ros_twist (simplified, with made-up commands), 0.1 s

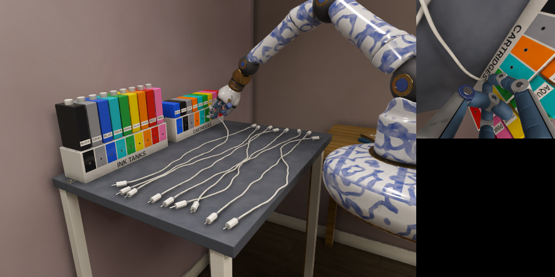R 720 -171 55, 57 3 -82, 82 4 57, 18, tips 0 28 100, 8 9 146, -8 8 147. Base. Camera 36 803 352, 57 -76 -31, -81 -59 -4

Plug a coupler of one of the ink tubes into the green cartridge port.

twist: {linear: {x: 0.000, y: 0.000, z: 0.000}, angular: {x: 0.00, y: 0.00, z: 0.00}}
gripper: {position: 0.023}
thumb: {thumb_x: 0.000, thumb_y: 0.000, thumb_z: 0.000}
index: {index_x: 0.107, index_y: 0.058, index_z: 0.038}
middle: {middle_x: -0.114, middle_y: 0.062, middle_z: 0.043}
cmd_vel: {linear: {x: 0.000, y: 0.000}, angular: {z: 0.00}}
